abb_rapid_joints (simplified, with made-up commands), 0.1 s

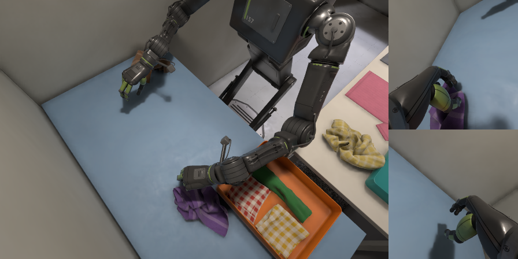R joints 22 37 -34 108 6 -56 41, 559 -204 97, 39 0 -92, 92 9 38, 46, tips 15 16 124, 24 77 126, 6 77 125, -10 41 66, -21 39 59. L joints 37 26 -21 74 55 -71 -35, 586 219 57, 2 -3 -100, -72 70 -3, 34, tips 15 -23 124, 24 -71 125, 6 -71 125, -10 -40 66, -22 -39 60. Torso joints 440. Base. Camera 745 349 830, -34 -32 -88, -76 65 5
T_ROB_R: MoveAbsJ [22.3,36.6,-34.0,108.2,6.3,-55.6,40.8], v10, fine, tool0;
T_ROB_R: g_MoveTo 46.1;
T_ROB_R: Set_thumb [14.7,16.2,124.5];
T_ROB_R: Set_index [24.0,77.3,125.7];
T_ROB_R: Set_middle [6.3,77.3,125.2];
T_ROB_R: Set_ring [-9.9,40.7,65.7];
T_ROB_R: Set_little [-21.3,39.1,59.5];
T_ROB_L: MoveAbsJ [37.4,25.8,-20.7,73.5,55.2,-70.6,-34.5], v10, fine, tool0;
T_ROB_L: g_MoveTo 33.6;
T_ROB_L: Set_thumb [15.1,-22.5,124.0];
T_ROB_L: Set_index [23.6,-71.3,125.2];
T_ROB_L: Set_middle [6.0,-71.0,125.0];
T_ROB_L: Set_ring [-10.0,-40.0,66.2];
T_ROB_L: Set_little [-21.7,-39.3,59.6];
Set_torso [440.5];
Set_base [0.0,0.0,0.0];

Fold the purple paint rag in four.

T_ROB_R: g_MoveTo 46.2;
T_ROB_R: Set_thumb [14.8,16.1,124.5];
T_ROB_R: Set_ring [-9.9,40.8,65.7];
T_ROB_R: Set_little [-21.0,39.0,59.5];
T_ROB_L: MoveAbsJ [38.2,25.3,-21.1,69.9,57.9,-70.5,-40.6], v150, fine, tool0;
T_ROB_L: g_MoveTo 33.8;
T_ROB_L: Set_thumb [15.2,-22.3,123.9];
T_ROB_L: Set_index [23.6,-71.2,125.2];
T_ROB_L: Set_middle [6.0,-71.1,125.0];
T_ROB_L: Set_ring [-10.1,-40.1,66.6];
T_ROB_L: Set_little [-21.5,-39.4,59.7];
